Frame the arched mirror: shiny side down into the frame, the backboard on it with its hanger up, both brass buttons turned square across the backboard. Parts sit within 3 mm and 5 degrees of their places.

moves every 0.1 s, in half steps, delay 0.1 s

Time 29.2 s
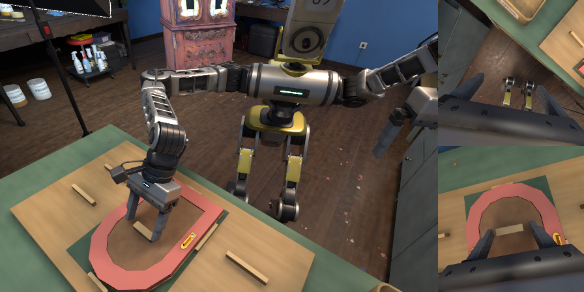C541 R462622314472587459417500556076e456580405 L595574325500600500402500518110e637536381

R439476559505502496460
R437496562507502497460
R440516560507500497465
R452526553504500498500
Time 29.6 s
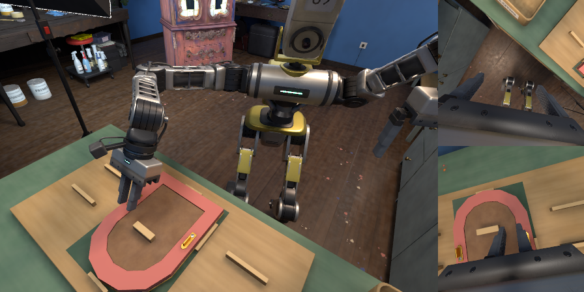C541 R450617325474589462418500557016e449580416 L595574325500600500402500518110e637536381

R473534537504500498500
R496536519
R513524501
R521508492e506494487
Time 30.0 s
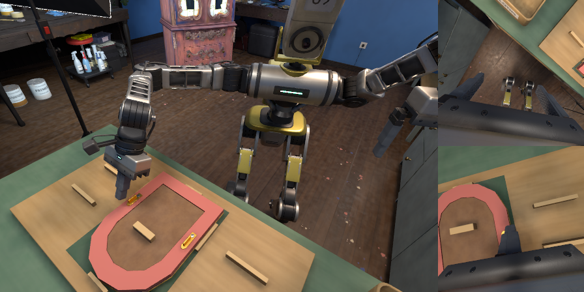C541 R444624334476590464418500557000e445583424 L595573325500600500402500518110e637536381

R529502492e507492485
R534500495e505492491
R537500501e503494495
R535500507
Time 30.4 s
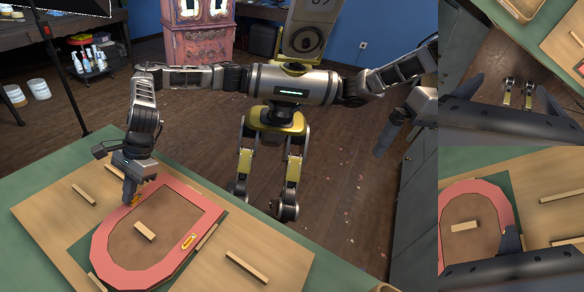C541 R450625332475590464418500557000e446581422 L595574325500600500402500518110e637536381

R528500512
R522500513
R516500512
R513500510
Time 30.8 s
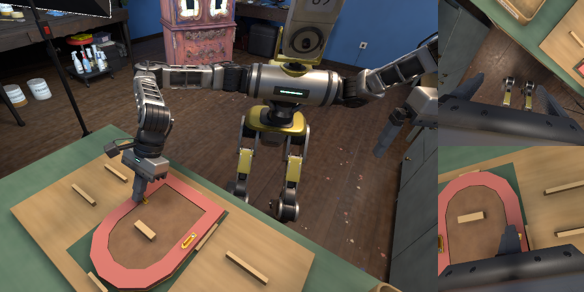C541 R454625334475590464418500557000e446581423 L595574325500600500402500518110e637536381

hold
hold
R516486496
R526472481
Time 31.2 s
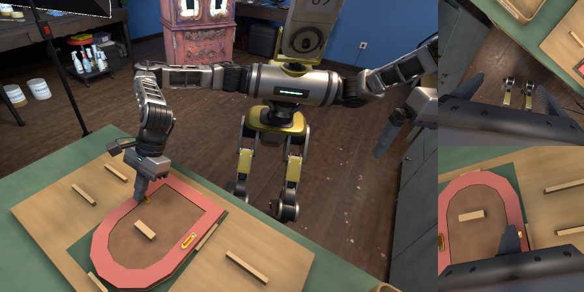C541 R454624335474589463418500557000e445581423 L595574325500600500402500518110e637536381

R544464454501500498500
R558472435500502500500
R570482428500502500500
R574490428500502500500
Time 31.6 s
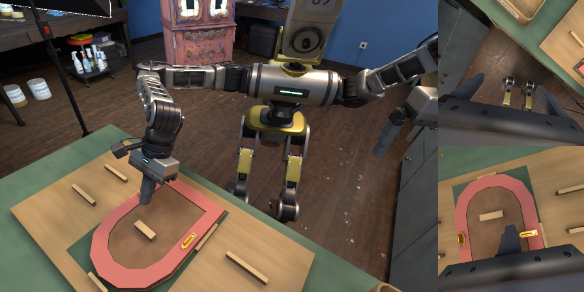C541 R465618324475590464418500558000e454577408 L595574325500600500402500518110e637536381

R576500429
R576506432
R571514438498502499500
R563520447
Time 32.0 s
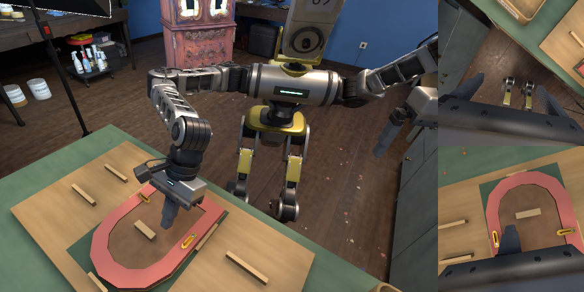C541 R479618311475590465419500558000e465576396 L595574325500600500402500518110e637536381

R545530464
R526532483499500502500
R502522504
R486508515
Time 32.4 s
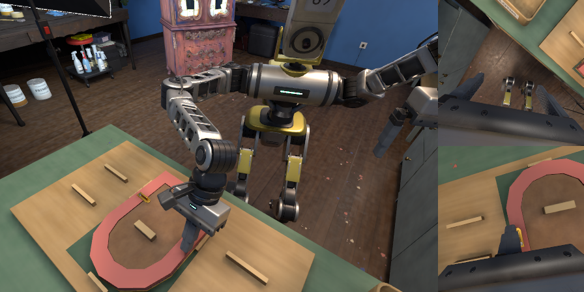C541 R489624303474590465419500559000e475579388 L595574325500600500402500518110e637536381

R481500524
R482500529
R485500536
R493500538
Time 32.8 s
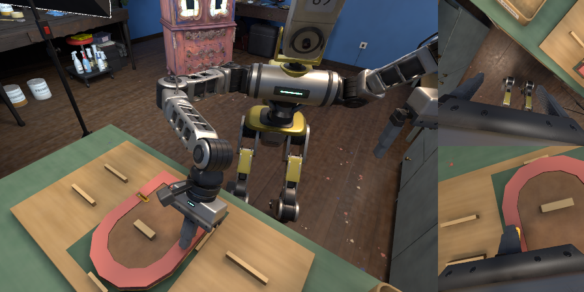C541 R487625306475590464419501559000e470579391 L595574325500600500402500518110e637536381

R502500532
R508500526
R508502521
R508502517
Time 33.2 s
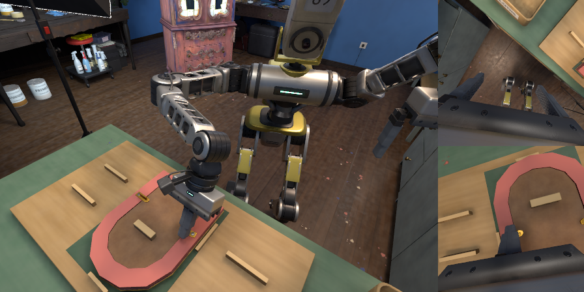C541 R487624312474589463419501559000e466579395 L595574325500600500402500518110e637536381

hold
hold
R508484510
R511464509
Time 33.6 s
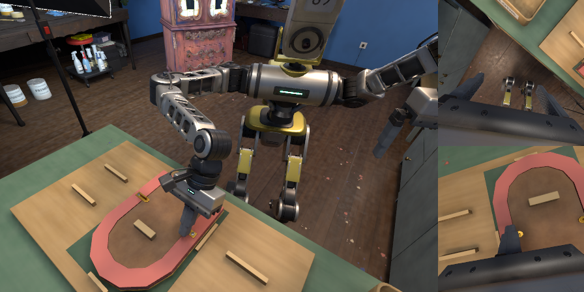C541 R487624312473589463419501559000e465579395 L595574325500600500402500518110e637536381

R525438513
R536426517501500498540
R553434525501500498540
R560446532502500501540
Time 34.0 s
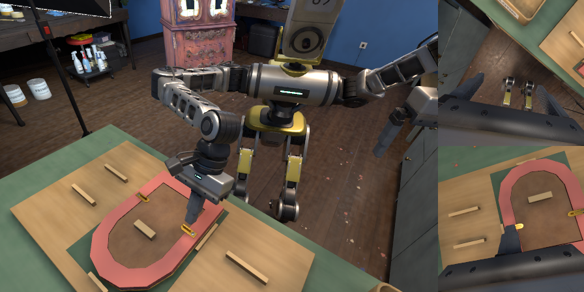C541 R492613315474590464419501559001e467573395 L595573325500600500402500518110e637536381

R559460531502500501540
R547472526500500500539
R534484521
R524488515
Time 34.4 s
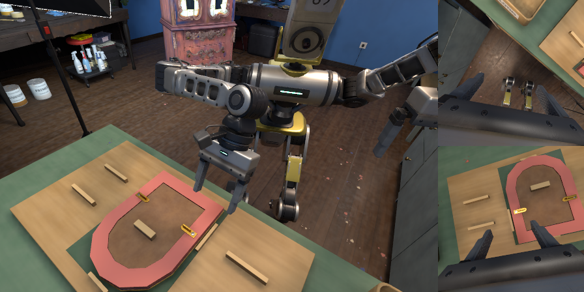C541 R503604321474590464419500559080e471568394 L595574325500600500402500518110e637536381

R512494507
hold
hold
hold
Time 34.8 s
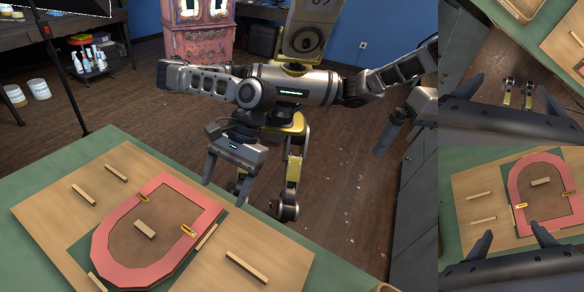C541 R507602323474590464419500559080e472567394 L595574325500600500402500518110e637536381

hold
hold
hold
hold
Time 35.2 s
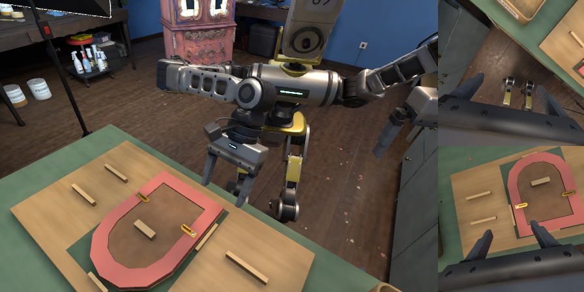C541 R507602323474590464419500559080e472567394 L595574325500600500402500518110e637536381

hold
hold
hold
hold
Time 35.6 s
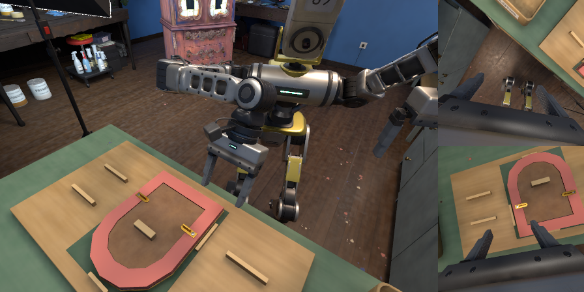C541 R507602323474590464419500559080e472567394 L595574325500600500402500518110e637536381

done
